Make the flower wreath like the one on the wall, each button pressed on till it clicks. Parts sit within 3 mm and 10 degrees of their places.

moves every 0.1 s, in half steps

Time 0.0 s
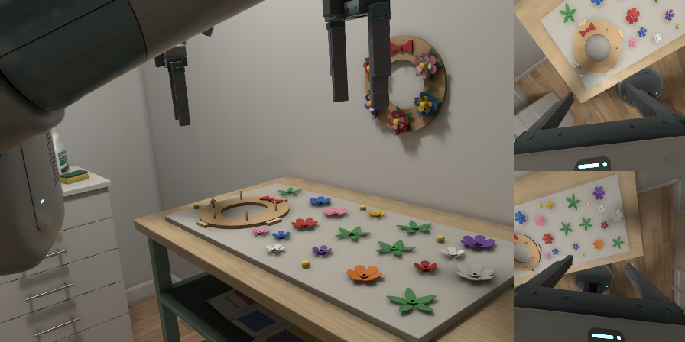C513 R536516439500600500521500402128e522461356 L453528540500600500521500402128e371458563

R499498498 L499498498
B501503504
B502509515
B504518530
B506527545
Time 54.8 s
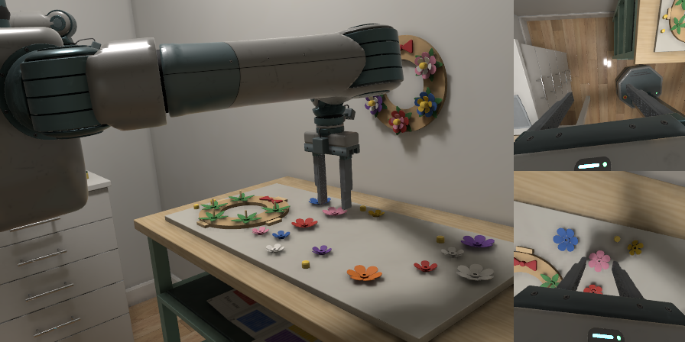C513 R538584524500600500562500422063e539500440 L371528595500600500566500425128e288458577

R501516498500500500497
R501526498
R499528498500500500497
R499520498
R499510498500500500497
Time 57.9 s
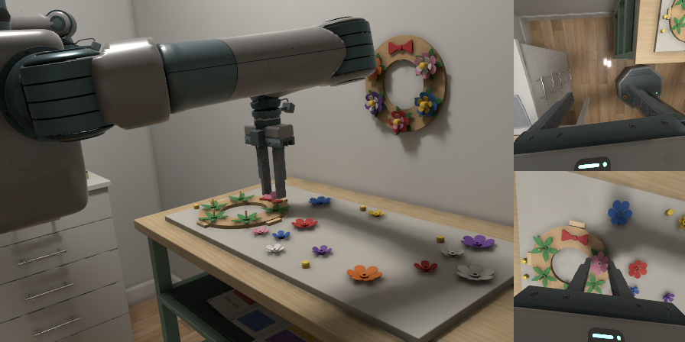C513 R503578535500600500562500422041e534495457 L371528595500600500566500425128e288459576

R499498496500500500496
R499498496500500500509e499496502
R499498496500500500497e499496502
R499498498500500500496e499498502
R499500498500500500509e499502502
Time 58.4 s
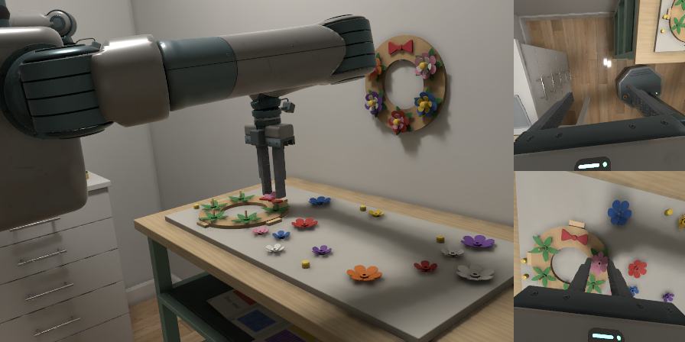C513 R503578534500600500562500422038e534495456 L371528595500600500566500425128e288458577

R501500498500500500497e499502504
R501498498e500500500
hold
R499500498500500500496
R501504498500500500509
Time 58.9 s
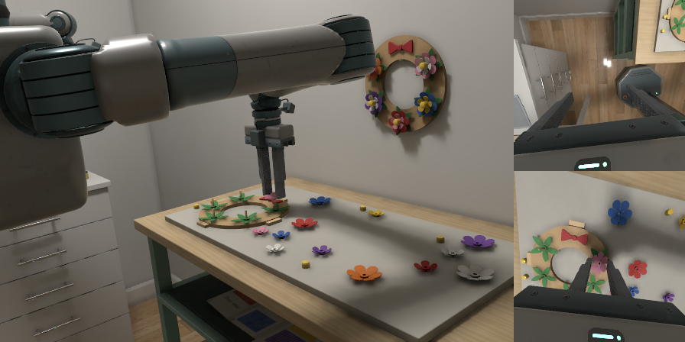C513 R503578535500600500562500422037e534495457 L371528595500600500566500425128e288458577

R501508498500500500509
R501512498
R501512498
R501512498
hold
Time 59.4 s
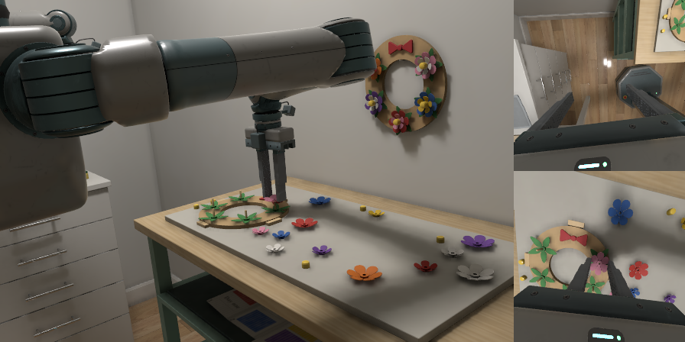C513 R503580535500600500562500422041e534496457 L371528595500600500566500425128e288458577

R498508499502500501509
R500502500500500500509
R499498498500500500509
R499498498500500500509
R499498498502500501509
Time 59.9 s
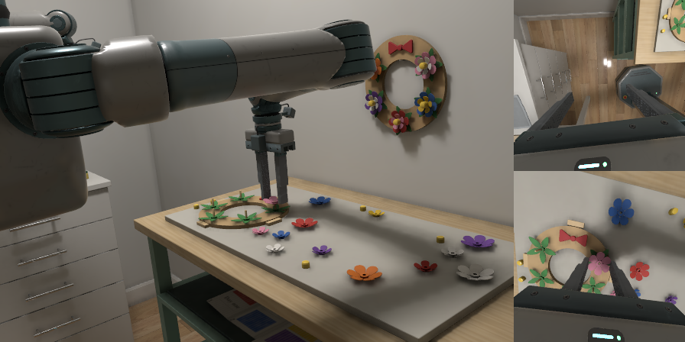C513 R503581535500600500562500422051e534496457 L371528595500600500566500425128e288458577

R499498498502500501509
hold
R501498498500500500509
hold
hold
hold
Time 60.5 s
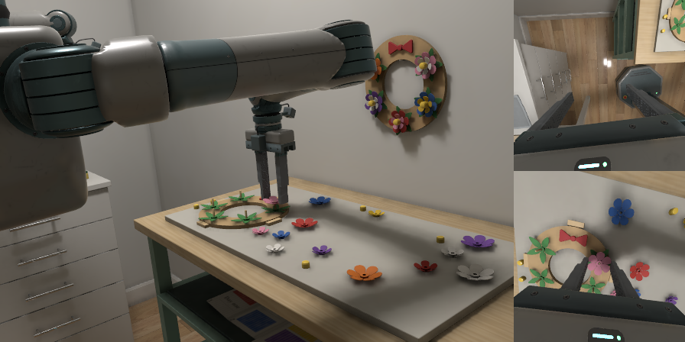C513 R503581535500600500562500422054e534497457 L371528595500600500566500425128e288458577

R499506498
R499512498
R499518498500500500509
R501518498
hold
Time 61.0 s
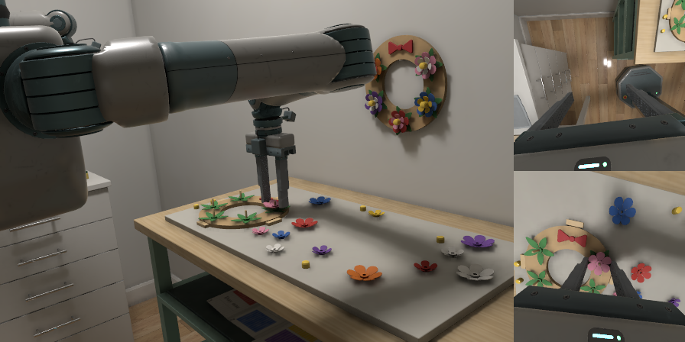C513 R503584535500600500562500422054e534498457 L371528595500600500566500425128e288458577

R499506498500500500510
R499502498502500499509
hold
hold
R501498496500500500500
hold
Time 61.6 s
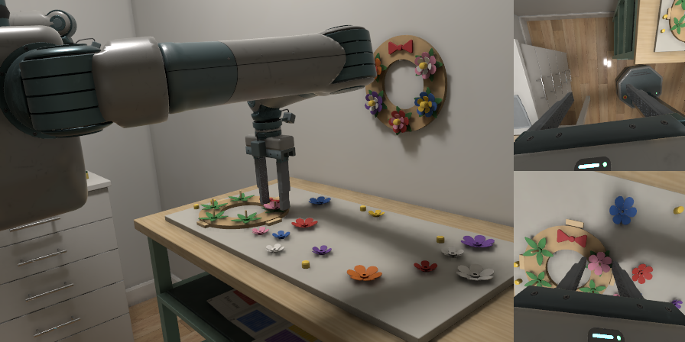C513 R503585535500600500562500422063e534499457 L371528595500600500566500425128e288458577

hold
hold
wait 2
R501482498
R502466492500498500500
R516450467500492500500
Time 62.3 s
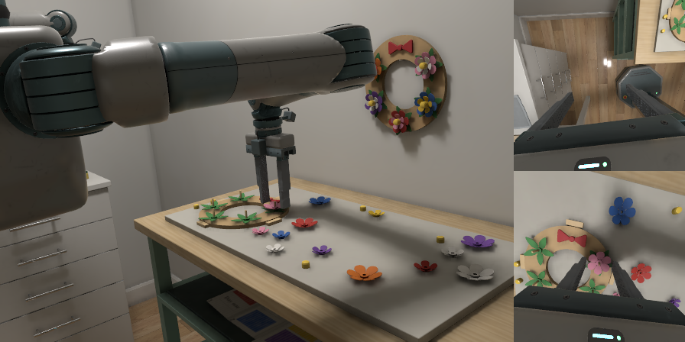C513 R503583535500600500562500422063e534498457 L371528595500600500566500425128e288458577

R534448437500484500500
R552460405500476500500
R563478388500470500500
R562506385500470500500
R557528396500470500500e523514398
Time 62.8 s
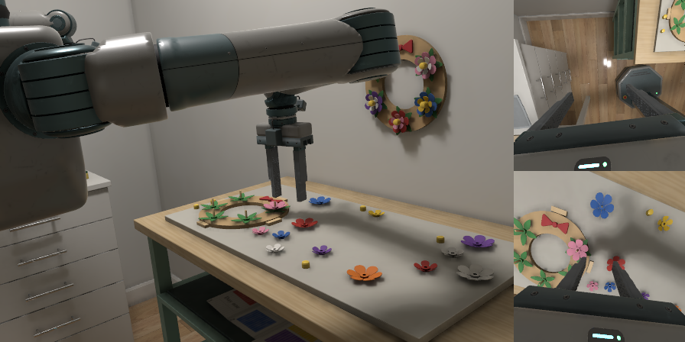C513 R513576519500600501573500432063e540494439 L371528595500600500566500425128e288458577

R540542424499476502500e514516427
R525544453500484500500e508522461
R511534476e500518485
R503518490498496499500
hold
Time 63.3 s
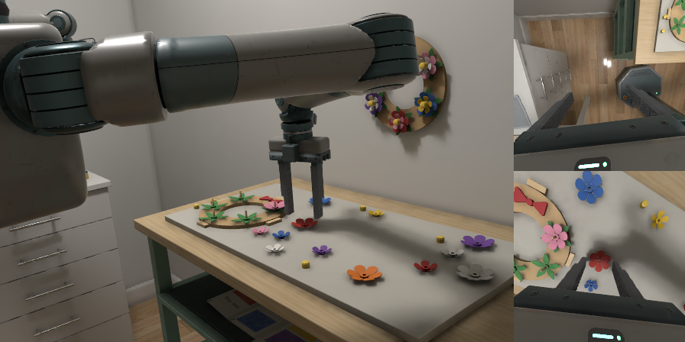C513 R518584509500600500581500441063e541497429 L371528595500600500566500425128e288458577

hold
hold
hold
R501508496
R501518496502500501497
R501526496
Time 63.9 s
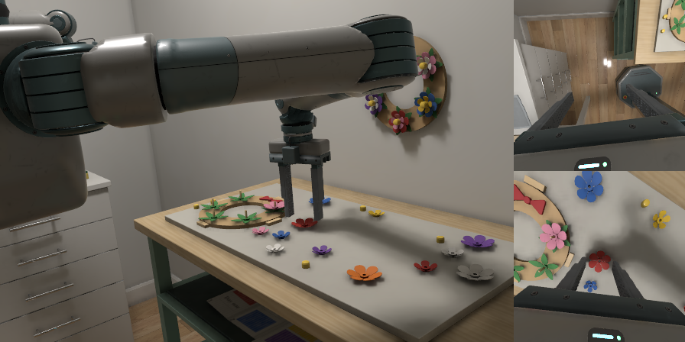C513 R518585509500600500581500441060e541498430 L371528595500600500566500425128e288458577

R501528496502500501497
R499520498
R499510498500500500497
hold
R499502498500500500497
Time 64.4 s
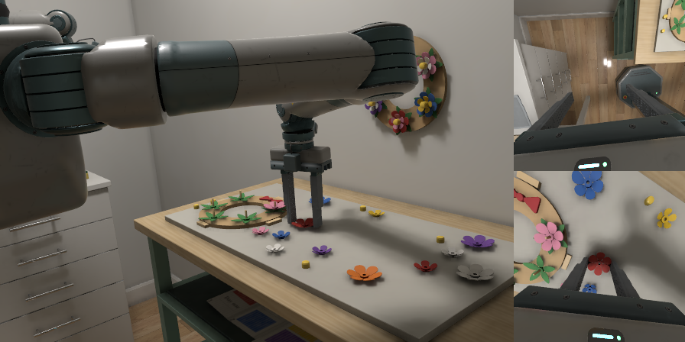C513 R518589509500600500581500441055e541500429 L371528595500600500566500425128e288458577

hold
hold
hold
R501486498500500500497
R498468499500500500496
R489440503
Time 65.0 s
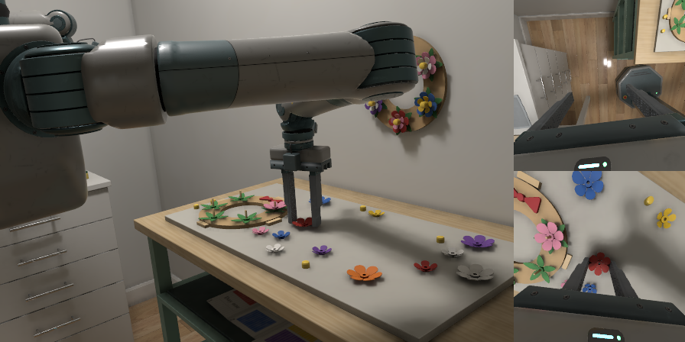C513 R518587509500600500581500441050e541499430 L371528595500600500566500425128e288458577

R472420508
R443422522
R414440535500500500497
R390466544500500500496e480476588
R378484551
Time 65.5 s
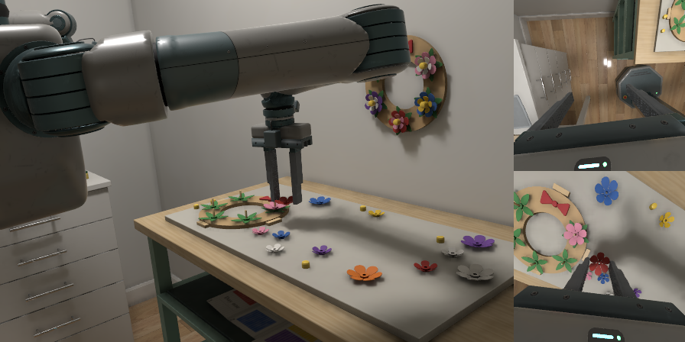C513 R507575514500600500581500441046e540493437 L371528595500600500566500425128e288458577

R374494551
R373496553
R371498553500500500497
R372500551500500500496
R379504549500500500509
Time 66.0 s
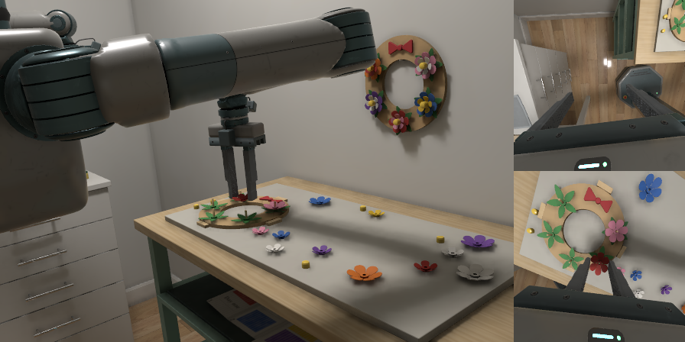C513 R482574524501600500581499441043e533492458 L371528595500600500566500425128e288458576

R388508545501500502497
R414516535e458510575
R441522522e470512551
R470518510502500501496e483508528
R487512502502500501509e492512514
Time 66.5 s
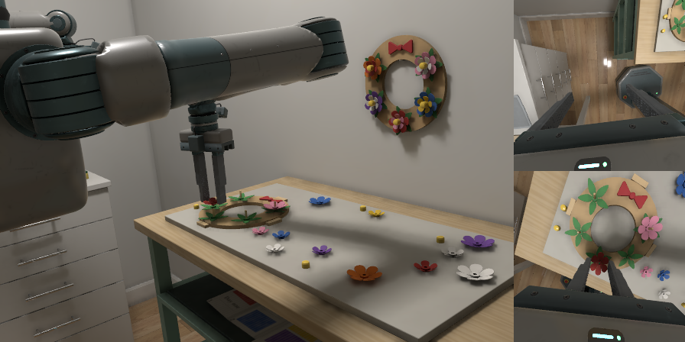C513 R466578531500600500581500441041e525494472 L371528595500600500566500425128e288458576

R496502499500500500497
R499500498500500500496
R499500498500500500509
R501498498500500500497
hold
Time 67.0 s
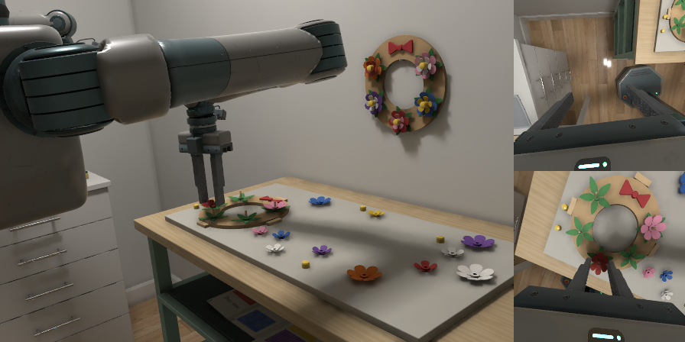C513 R465578532500600500581500441040e525494473 L371528595500600500566500425128e288458577

hold
R501498498500500500496
R499498498500500500509
R499498498500500500497
R499498498500500500496
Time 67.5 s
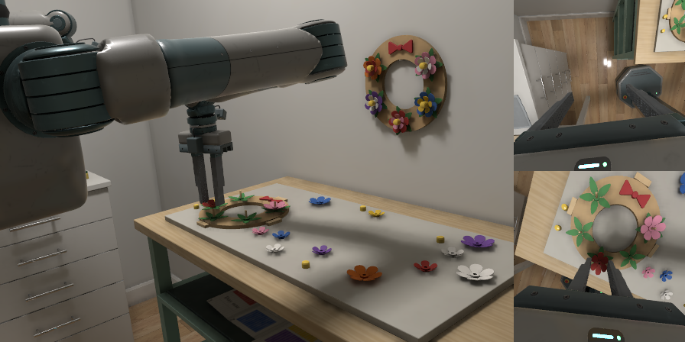C513 R465578532500600500581500441038e525494473 L371528595500600500566500425128e288458577

R501498496500500500509
R501498496502500501497
hold
R499500498502500501509
R499500498500500500497
R499498498500500500497
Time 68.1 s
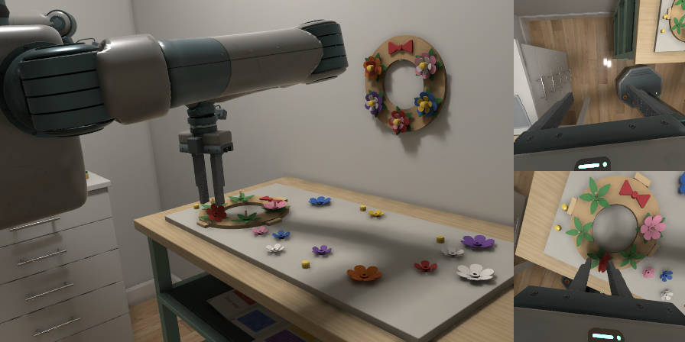C513 R465578531500600500581501441032e525495473 L371528595500600500566500425128e288458577

R501498498500500500497
R501498498500500500497
R501498498500500500497
hold
R499498498501500498497
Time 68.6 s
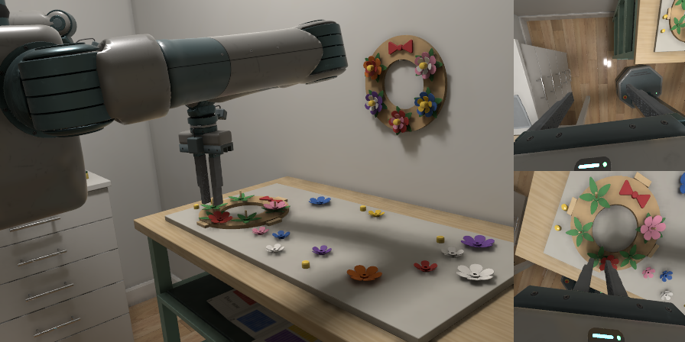C513 R465578532500600500581500441027e525495473 L371528595500600500566500425128e288458577

hold
R499498498500500500497
hold
R501498496500500500497
hold
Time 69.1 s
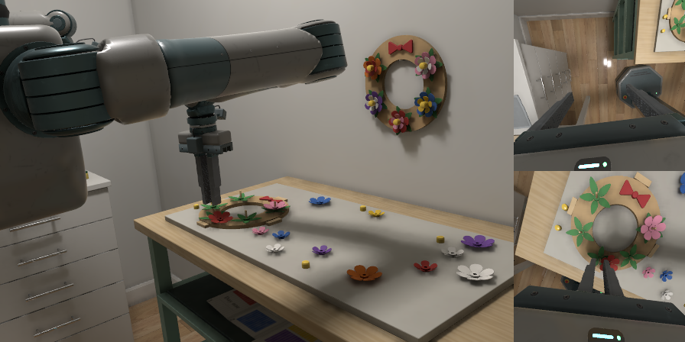C513 R465578532500600500581500441018e525494473 L371528595500600500566500425128e288458577

R501498496500500500497
hold
R499498498500500500497
hold
R499500498500500500497
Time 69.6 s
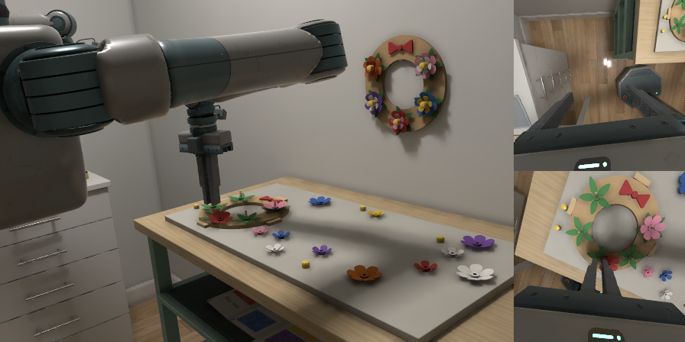C513 R465578531500600500581500441012e525494473 L371528595500600500566500425128e288458577

hold
R501500498500500500497
R501498498
R501498498502496501540
R502498494504486499540
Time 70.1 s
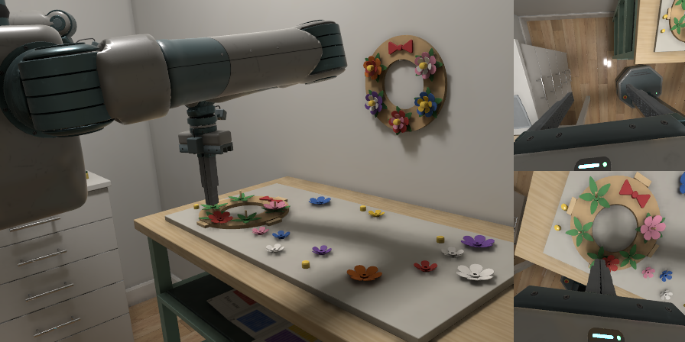C513 R465578532500600500581500441005e525495473 L371528595500600500566500425128e288458577

R505498491508472500540
R505498489510462501523
R508498488512456502500
R508500488512454502500
R506500487512452502500
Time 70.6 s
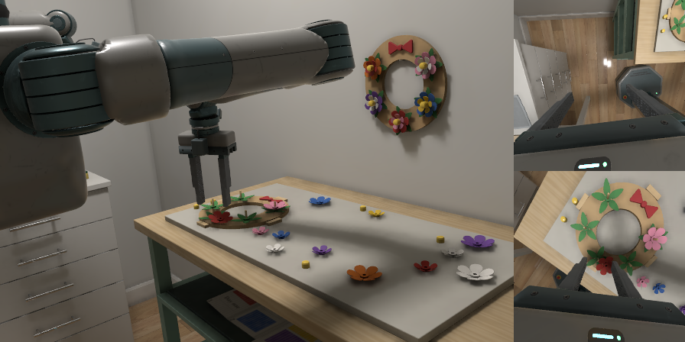C513 R466578530499600506592504462059e528495468 L371528595500600500566500425128e288458577

R508500488512452502500
R505498489512452502500
R507498490513454500500
R506498487513454500500
R506500487510454501500
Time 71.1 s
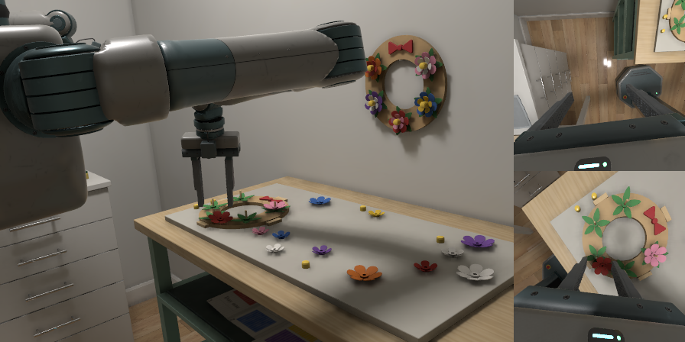C513 R468578528495599513600506493059e532496462 L371528595500600500566500425128e288458577

R506500487510454501500
R506500487512454502500
R506498487512454502500e515502463
R506498487512454502500
R506498487510456501500
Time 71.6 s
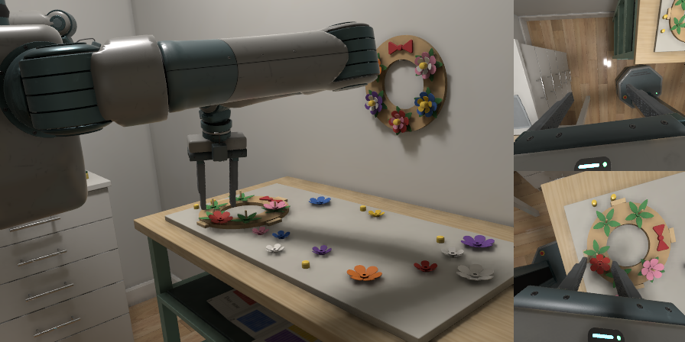C513 R469578526489598518597506525059e535497454 L371528595500600500566500425128e288458577

R503498489508468500500
hold
R499498496
hold
hold
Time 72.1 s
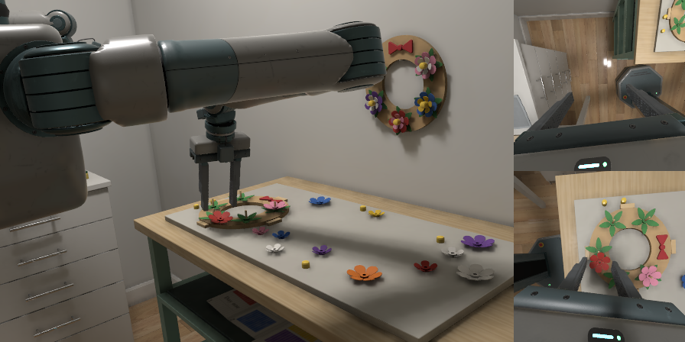C513 R470578525486597520592505539059e536498451 L371528595500600500566500425128e288458577

R501508498500498500500
R501518498502498501500
R499530496
R499534496
R499534496
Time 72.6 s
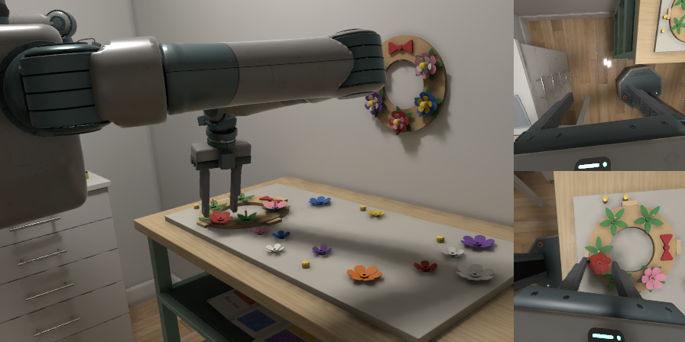C513 R470583525486597520592505540059e536501451 L371528595500600500566500425128e288458577

R499530498
R501520498
hold
hold
R499500498502500501497
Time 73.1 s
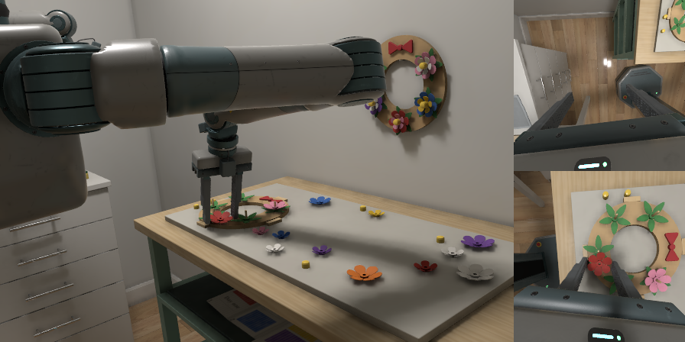C513 R470586525486597520592505540058e536504451 L371528595500600500566500425128e288458577

hold
R499498498500500500497
hold
R501498498500500500500
R501498498500500500497
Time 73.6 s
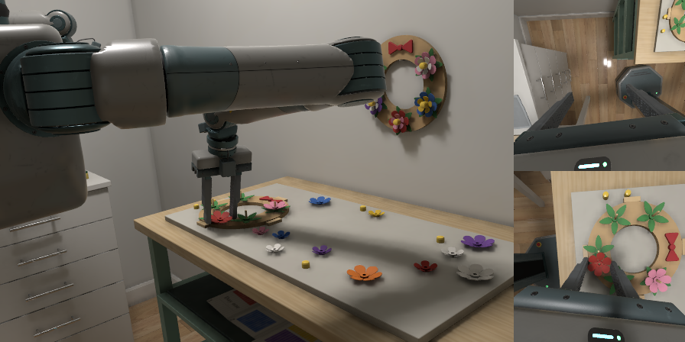C513 R470586525486597520592505540053e536504451 L371528595500600500566500425128e288458577

hold
hold
hold
R499486498500500500497
R499472498500500500496
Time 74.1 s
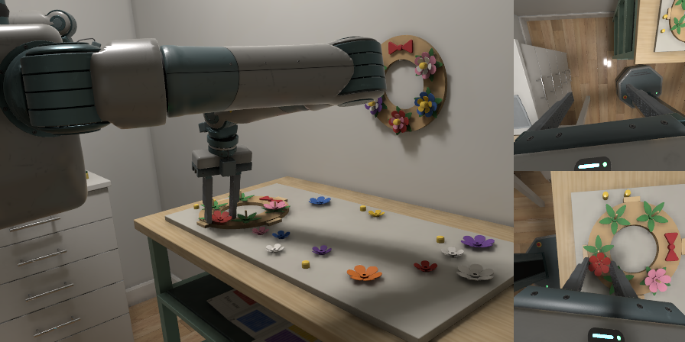C513 R470586525486597520592505540050e536504451 L371528595500600500566500425128e288458577

R498454499
R495442503497504497500
R493442510488512492500
R487452517478518489497e465442579
R482472526473524486496e453448601
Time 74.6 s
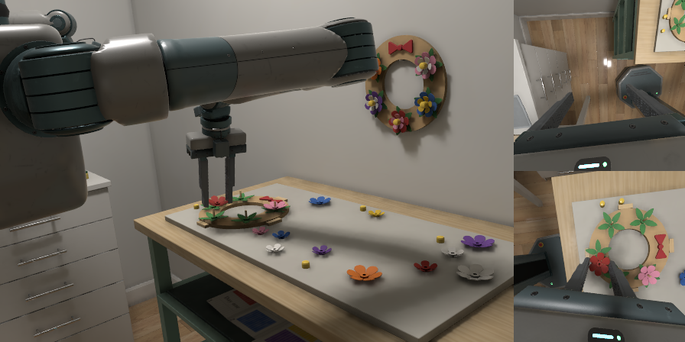C513 R468576527490598514594504534046e534496456 L371528595500600500566500425128e288458577

R479492529471526485509
R480510523476524484497
R487520515481518488500
R494518506488512492500
hold
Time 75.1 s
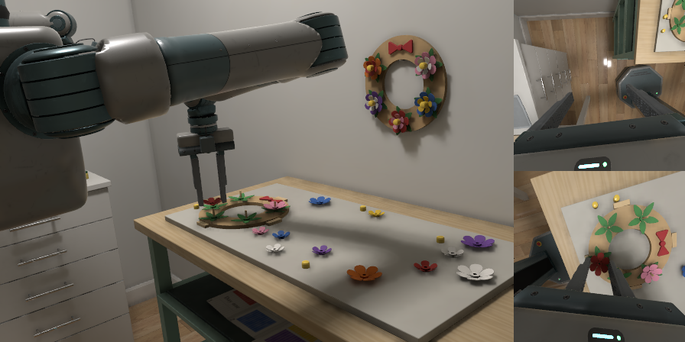C513 R466578531500600500598500520044e525491472 L371528595500600500566500425128e288458577

hold
R499500498
R499500498500500500497
R499498498500500500496
R501498498500500500509
R501498498502500501497
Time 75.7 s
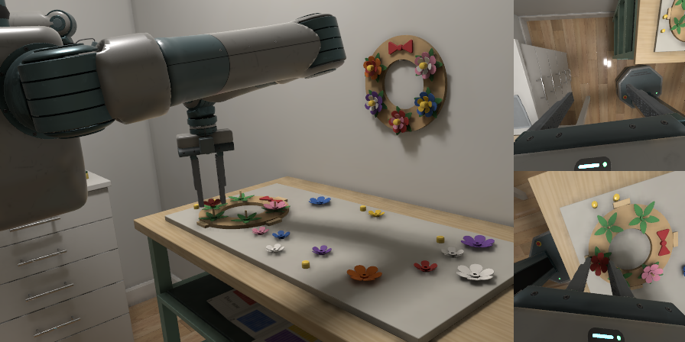C513 R465579531500600500598500520042e524492474 L371528595500600500566500425128e288458577

hold
hold
R499498496500500500496
R499498498500500500509
R499498498500500500497
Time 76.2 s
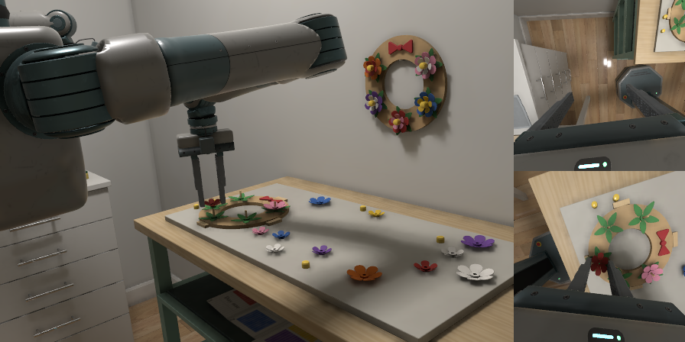C513 R465579531500600500598500520040e525492473 L371528595500600500566500425128e288458577

R501498498500500500509
R501500496
R501504496
R499508496
R499510498
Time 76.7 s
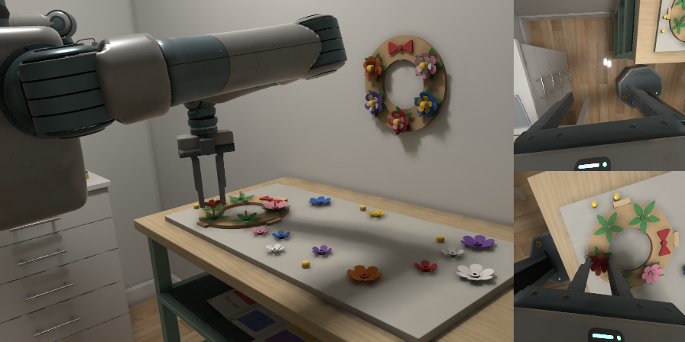C513 R465579531500600500598500520040e525492473 L371528595500600500566500425128e288458577

R499512498
R501512498
R501510498
hold
R499506498500500500509
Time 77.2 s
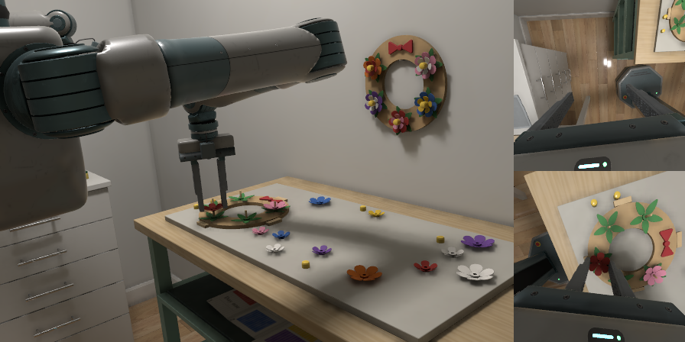C513 R466582531500600500598500520046e525494473 L371528595500600500566500425128e288458577

R499500498500500500509
R499498498500500500509
R499498498500500500509
R501498498500500500509
hold
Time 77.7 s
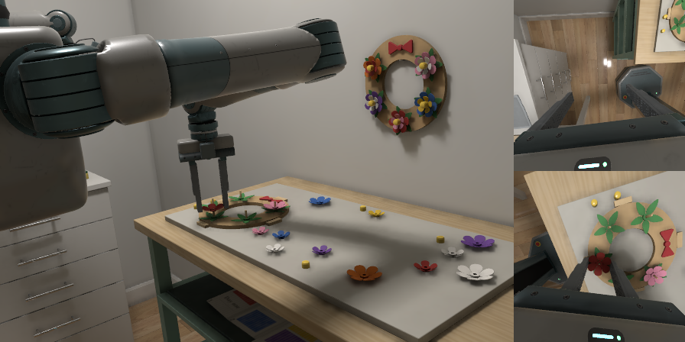C513 R465582531500600500598500520053e524494474 L371528595500600500566500425128e288458577

R501498496500500500509
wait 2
R499498498500500500509
hold
R499506498
R499512498
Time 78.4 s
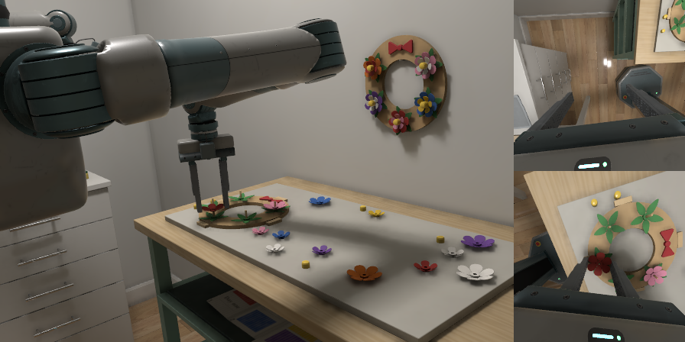C513 R465582531500600500598500520054e524494474 L371528595500600500566500425128e288458577

R501518498
R501518498
hold
R499506498502500499510
R499502498502500499509
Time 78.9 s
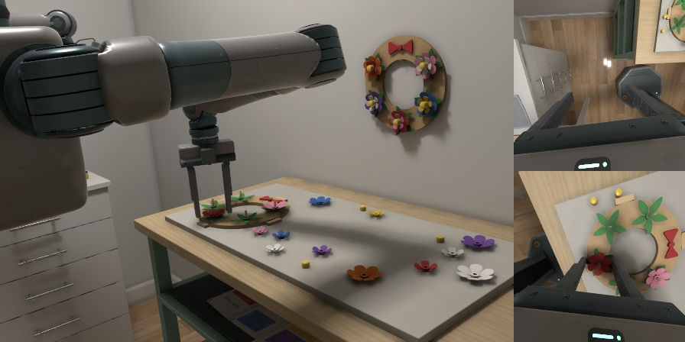C513 R465585531500600500598500520064e524496474 L371528595500600500566500425128e288458577

hold
R501498496500500500500
hold
hold
R501498498
hold
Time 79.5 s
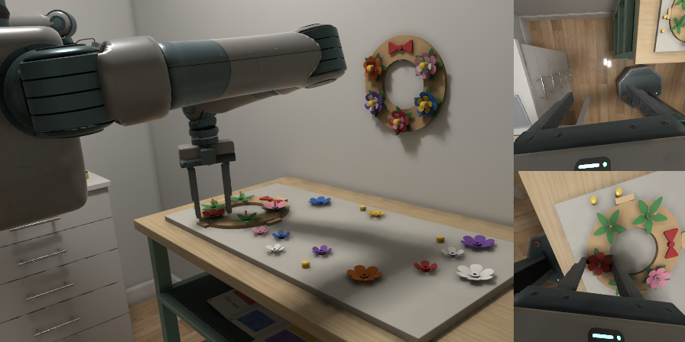C513 R466585531500600500598500520063e524496474 L371528595500600500566500425128e288458577

hold
R499482498
R503464490500502500500
R522448469500508500500
R543444442500518500500
R564458413500528500500e550466404
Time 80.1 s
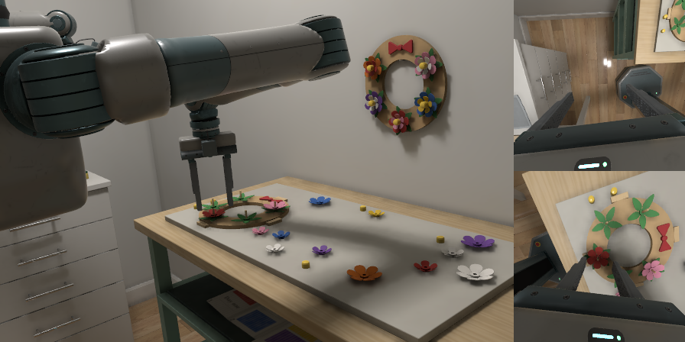C513 R468579528500600500599500516063e527492470 L371528596500600500566500425128e288458577

R581474393500536500500e558476380
R589490381500540500500e559486361
R590496377500542500500e553494353
R590498377500544500500e548498343
R590498375498544499500e538500340
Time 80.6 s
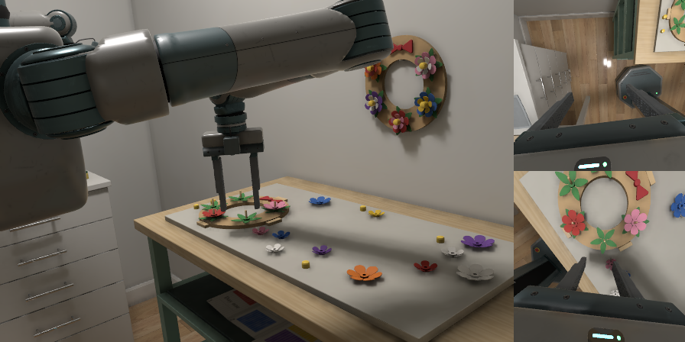C513 R485576507500600501600500490063e538489443 L371528595500600500566500425128e288458577

R592498375498544499500e530502333
R592498375498542499500e517504334
R592500375498542499500e507506333
R592500375500542500500e495508331
R592498377500542500500e486508326
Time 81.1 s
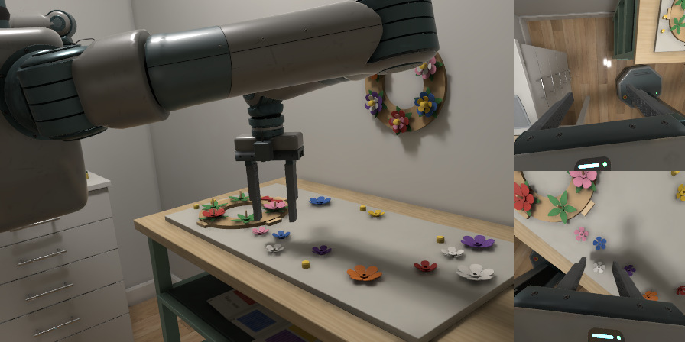C513 R503576483500600500592500462063e542490409 L371528595500600500566500425128e288459577

R590498375500544500500e475512329
R590500375498544499500e466514337
R590498377498544499500e458516343
R592500377498542499500e451516353
R589502379498542499500e446518362
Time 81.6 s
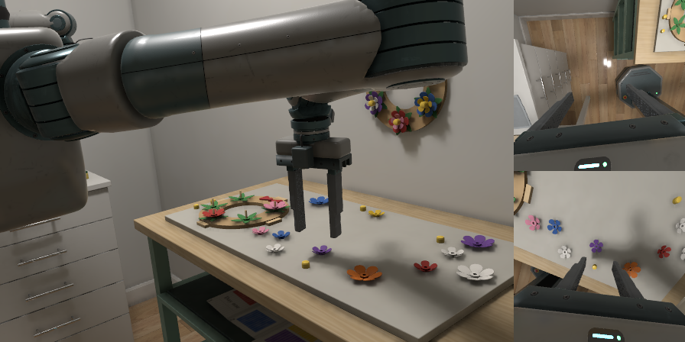C513 R521576459500600501577501437063e535492377 L371528595500600500566500425128e288458577

R585516386498540499500e446522381
R575528399498536499500e453522406
R553542428499526498500
R532544455499516498500
R513534479
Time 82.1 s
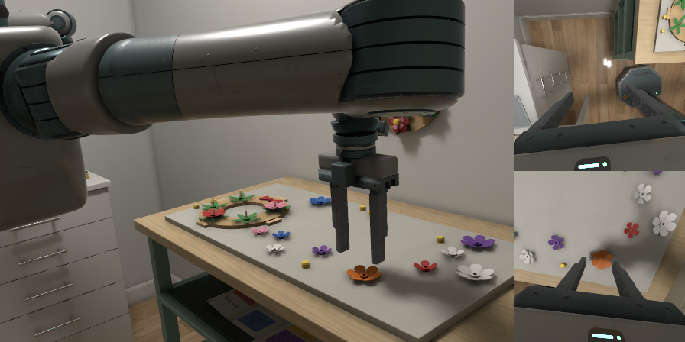C513 R535581442500600500561500421063e527496359 L371528595500600500566500425128e288458577

R505518491
hold
hold
hold
R498510499
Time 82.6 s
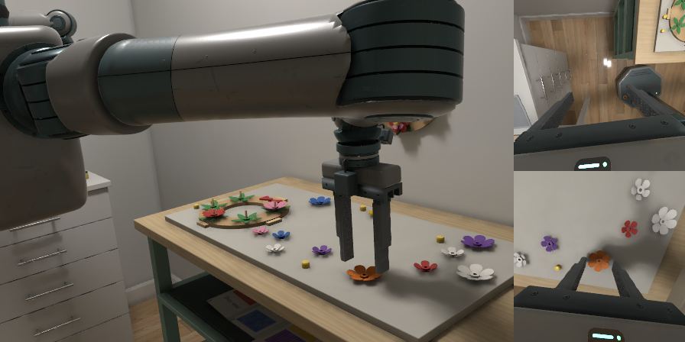C513 R536584440500600500560499420063e527497358 L371528595500600500566500425128e288458577

R498520499502500501497
R498530499
R499532498500500500497
R499524498500500500500
R499512498500500500497
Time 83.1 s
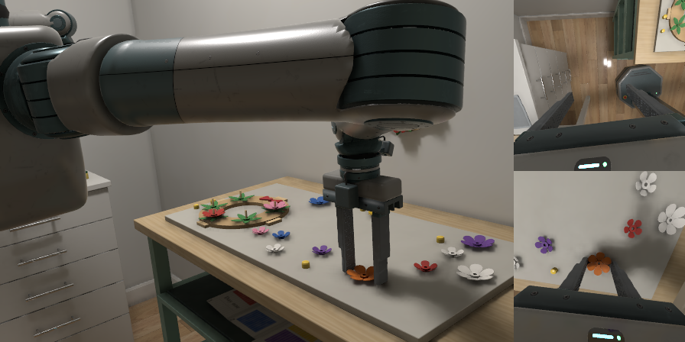C513 R536589440500600500560500420055e527499359 L371528595500600500566500425128e288458577

hold
R498500499500500500497
hold
hold
hold
R498484499500500500497
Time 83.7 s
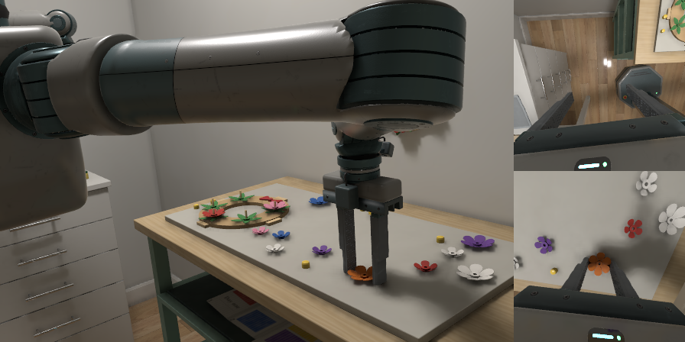C513 R536589441500600500560500420052e527499359 L371528595500600500566500425128e288458577

R498464501500500500496
R493434517
R485416537
R468424570e533466558
R455446599500500500497e548466596
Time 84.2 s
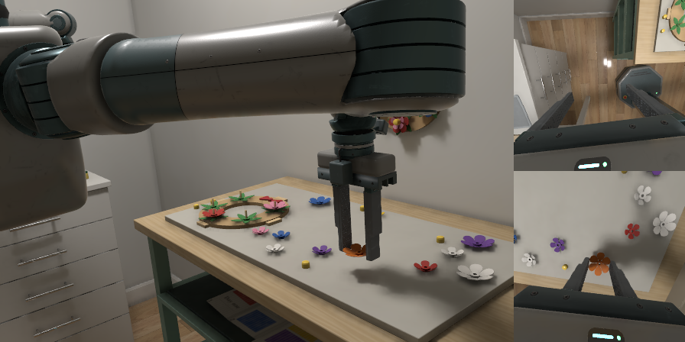C513 R534578445500600500560500420049e529496362 L371528595500600500566500425128e288458577

R446472624500500500496e558468626
R441488633e557476643
R440496636e551480654
R437498638e543482661
R437498638502500501497
